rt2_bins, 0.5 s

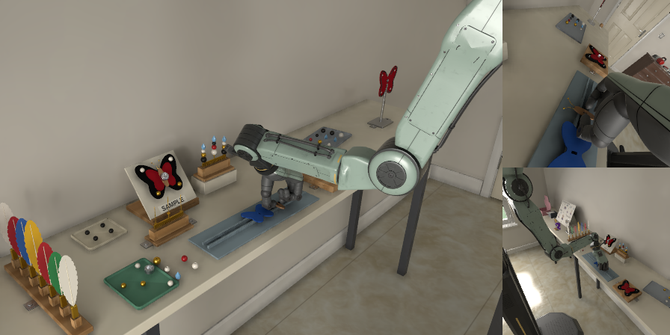R 534 -18 12, 0 0 -100, -8 -100 0, 6, tips 22 38 129, 24 74 131, 8 52 90, -13 49 79. Base. Camera -185 848 694, 62 -65 -45, -71 -70 3

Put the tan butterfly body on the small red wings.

0 128 128 128 128 128 128 254 128 131 128 129 122 128 128 128 128 128 128 128 128 128 128
